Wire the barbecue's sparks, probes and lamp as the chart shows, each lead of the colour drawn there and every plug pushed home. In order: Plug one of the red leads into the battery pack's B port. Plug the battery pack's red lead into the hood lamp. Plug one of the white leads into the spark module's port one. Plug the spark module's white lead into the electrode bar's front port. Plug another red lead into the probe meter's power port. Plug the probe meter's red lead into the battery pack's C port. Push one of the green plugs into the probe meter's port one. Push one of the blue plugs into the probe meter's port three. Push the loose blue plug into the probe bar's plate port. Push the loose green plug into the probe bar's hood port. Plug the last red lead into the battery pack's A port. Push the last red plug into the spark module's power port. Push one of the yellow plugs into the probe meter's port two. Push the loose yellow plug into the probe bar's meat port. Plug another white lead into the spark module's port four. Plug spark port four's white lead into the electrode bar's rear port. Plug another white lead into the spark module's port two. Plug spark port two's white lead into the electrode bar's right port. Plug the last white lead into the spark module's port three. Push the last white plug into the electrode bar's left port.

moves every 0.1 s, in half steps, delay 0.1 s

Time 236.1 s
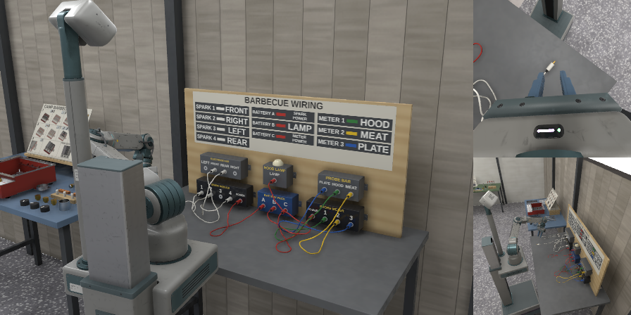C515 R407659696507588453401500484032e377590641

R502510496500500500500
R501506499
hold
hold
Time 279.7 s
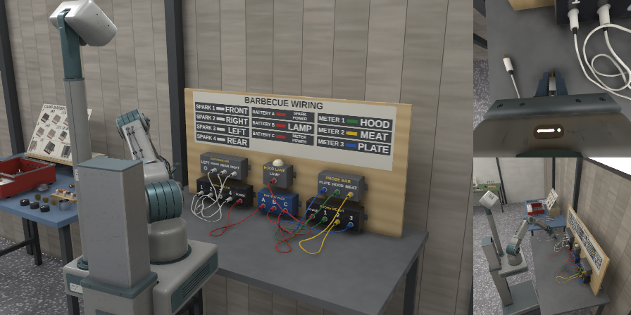C515 R434683753529584546584500446012e409577659

hold
R500502500500500500520
hold
hold
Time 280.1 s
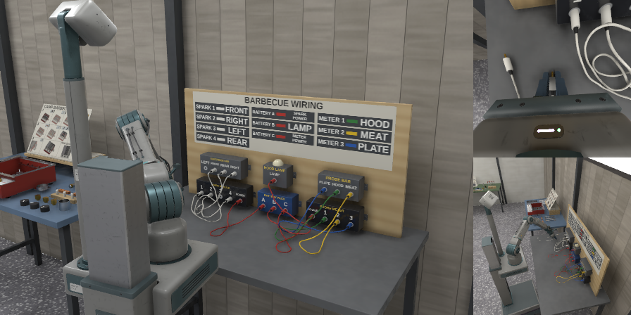C515 R433683753530583547584500446017e409577659

hold
hold
hold
R492492486509494495500
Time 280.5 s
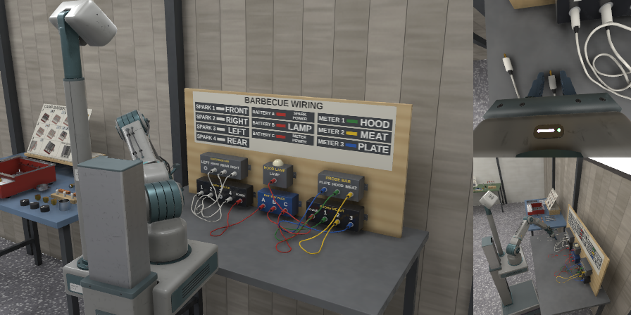C515 R433684753530583546584500446032e409578659

R485488476517488489500
R488498481519488488500
R499514496514492492500
R504520504507496496500
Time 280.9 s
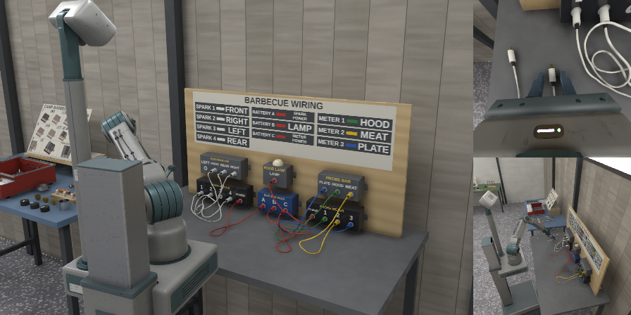C515 R431683750531576557588500453032e399578654

R503512503
hold
R501504501
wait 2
R501504501500500500468
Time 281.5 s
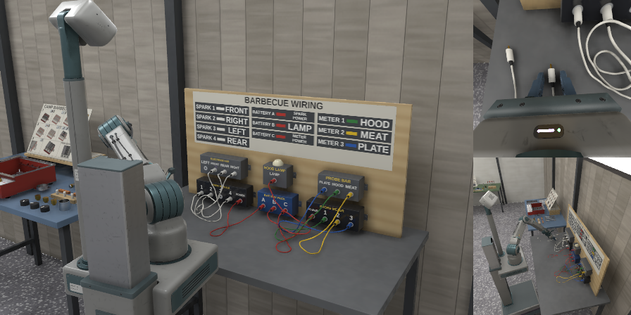C515 R431684751531574559589500454032e395581654

hold
hold
hold
hold
hold
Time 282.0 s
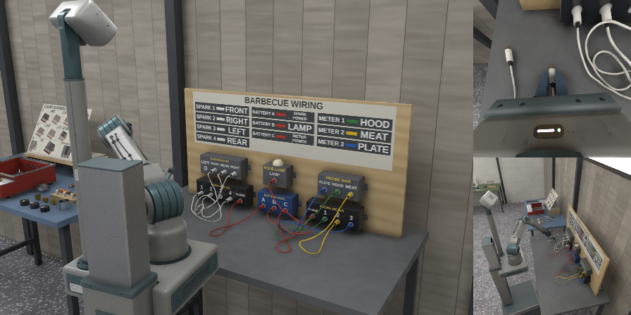C515 R432685751532574559588499453013e395582654

R503484500
R507462496
R523436487
R540428476499502501500
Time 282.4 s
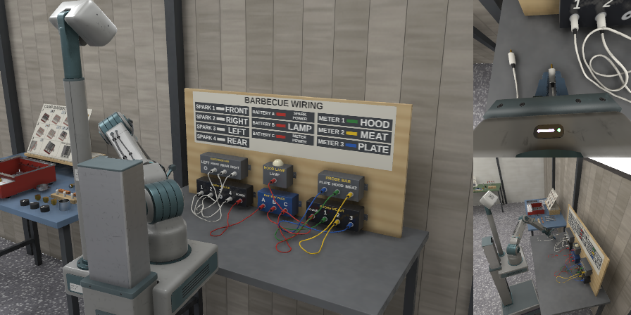C515 R433679750531574559589500454013e396578653

R562442464497506503500
R578464454497508503500
R585480453497506503500
R586486460496506501500
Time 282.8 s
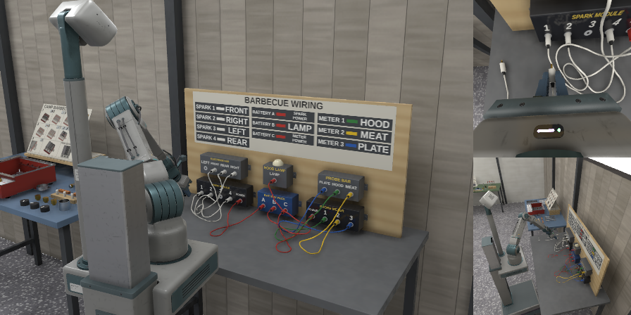C515 R447669742532576557587501450013e404565649

R587496479
R581504501500504500500
R566510520
R551508531
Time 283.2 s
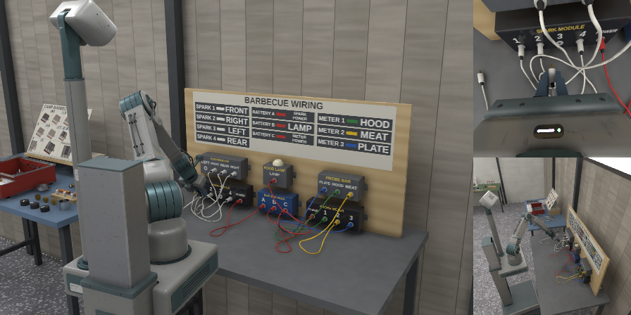C515 R464668739534577555585500447013e416560651

R540508537
R531508536
R519508526
R511508514
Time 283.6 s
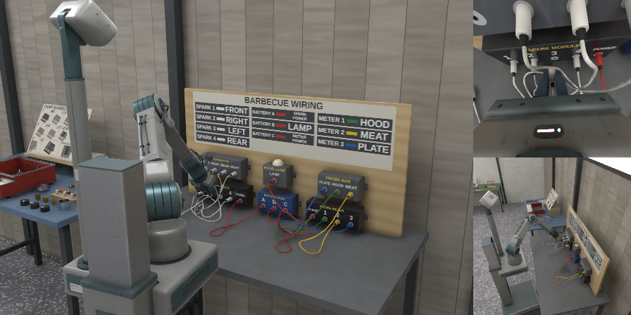C515 R472670746534577555585500447013e425563656

R507514502
R504520496
R503524492
R502524490
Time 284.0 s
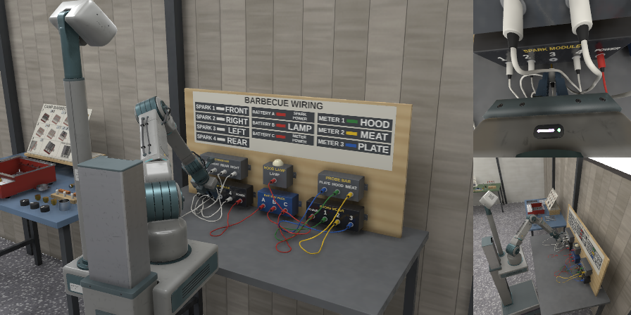C515 R474674747534577555585500447013e427566658

R500518492
R499510493
hold
hold
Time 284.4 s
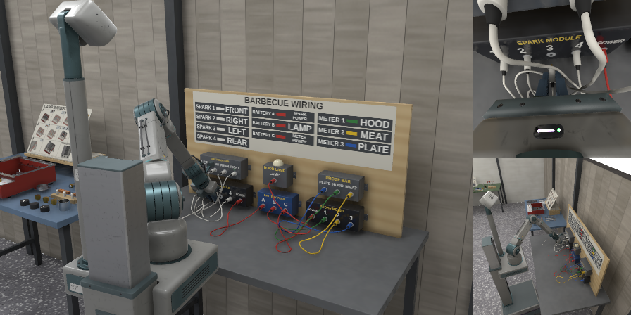C515 R474677745534577555585500447013e425568660

hold
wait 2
R503496506
R508494512
R512496516
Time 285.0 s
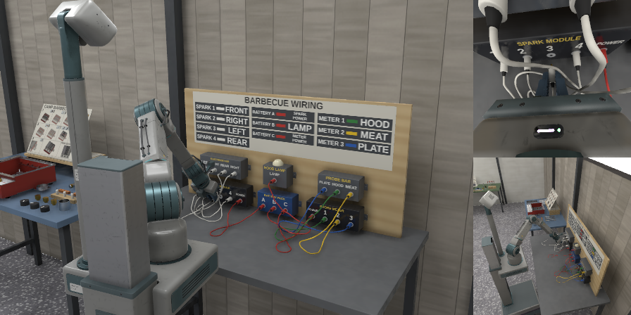C515 R474677746534577555585500447013e425568660

R511498517
R511498517
R509500516
R511500517
